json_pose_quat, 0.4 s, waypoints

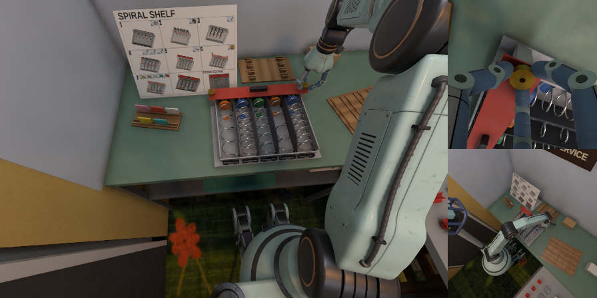R 531 -160 86, -1 0 -100, -100 8 1, 23, tips 0 -19 147, 17 10 147, -17 10 147. Base. Camera 40 205 602, 42 -4 -90, -9 -100 0
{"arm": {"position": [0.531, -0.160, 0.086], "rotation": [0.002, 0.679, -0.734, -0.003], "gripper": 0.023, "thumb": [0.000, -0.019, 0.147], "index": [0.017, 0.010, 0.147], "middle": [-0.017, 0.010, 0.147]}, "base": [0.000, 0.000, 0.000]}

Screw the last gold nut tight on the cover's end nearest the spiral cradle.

{"arm": {"position": [0.530, -0.160, 0.085], "rotation": [0.002, 0.739, -0.673, -0.003], "gripper": 0.031, "thumb": [0.000, -0.024, 0.145], "index": [0.019, 0.012, 0.145], "middle": [-0.022, 0.011, 0.145]}}
